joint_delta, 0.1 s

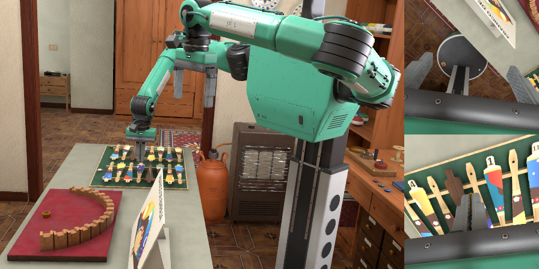R joints 62 98 -101 121 -108 56 -18, 310 -510 109, 1 1 -100, 73 -68 0, 3. L joints 106 17 -86 99 107 -97 83, 499 -8 460, 0 0 -100, 0 -100 0, 110. Torso joints 752. Base. Camera 1213 806 672, -65 -70 -27, -74 66 7

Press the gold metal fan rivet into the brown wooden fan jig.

R511425537449523540515497 B500500500
